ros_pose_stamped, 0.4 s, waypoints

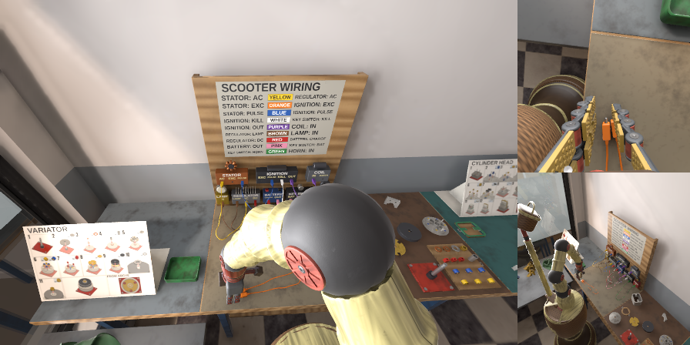R 344 189 46, 1 11 -99, 100 -5 0, 23. Base. Camera 57 172 866, 73 -21 -65, -27 -96 0
pose: {position: {x: 0.3444, y: 0.1890, z: 0.0464}, orientation: {x: -0.725, y: -0.687, z: -0.040, w: 0.038}}
gripper: {position: 0.0234}
base: {forward: 0.0000, left: 0.0000, turn_left: 0.000}

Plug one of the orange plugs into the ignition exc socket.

pose: {position: {x: 0.3431, y: 0.1837, z: 0.0238}, orientation: {x: -0.724, y: -0.687, z: -0.044, w: 0.040}}
base: {forward: 0.0002, left: 0.0000, turn_left: 0.000}
